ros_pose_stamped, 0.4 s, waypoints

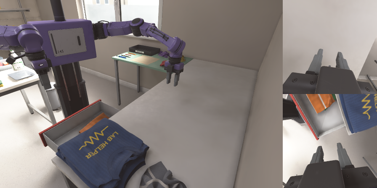R 399 -216 1088, 0 1 -100, 100 2 0, 39. L 653 373 1013, 0 0 -100, -99 -17 0, 38. Base. Camera 1175 -288 1416, -67 55 -50, 63 77 0
right_pose: {position: {x: 0.3990, y: -0.2157, z: 1.0876}, orientation: {x: -0.698, y: -0.716, z: -0.001, w: 0.003}}
right_gripper: {position: 0.0388}
left_pose: {position: {x: 0.6532, y: 0.3729, z: 1.0129}, orientation: {x: 0.764, y: -0.645, z: 0.000, w: 0.000}}
left_gripper: {position: 0.0383}
base: {forward: 0.0000, left: 0.0000, turn_left: 0.000}

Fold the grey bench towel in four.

right_pose: {position: {x: 0.3991, y: -0.2149, z: 1.0875}, orientation: {x: -0.698, y: -0.716, z: -0.001, w: 0.003}}
left_pose: {position: {x: 0.6526, y: 0.3737, z: 1.0125}, orientation: {x: 0.764, y: -0.645, z: 0.000, w: 0.000}}
base: {forward: 0.0000, left: 0.0000, turn_left: -0.163}
